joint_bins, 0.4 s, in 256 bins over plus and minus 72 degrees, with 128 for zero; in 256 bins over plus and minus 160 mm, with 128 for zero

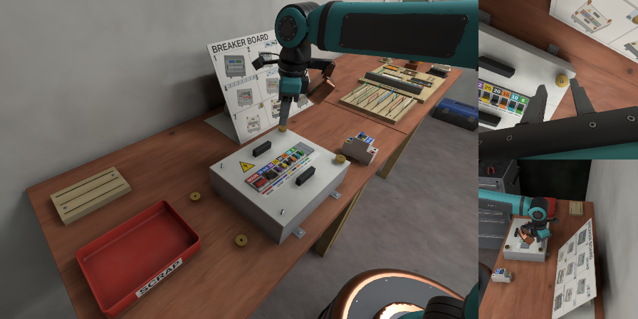R joints 20 0 98 0 82 142, 618 -203 120, 1 0 -100, 30 -95 0, 38. Base. Camera 488 373 460, 31 -69 -66, -90 -43 3

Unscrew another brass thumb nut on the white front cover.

128 128 129 128 127 140 87 128 128 128
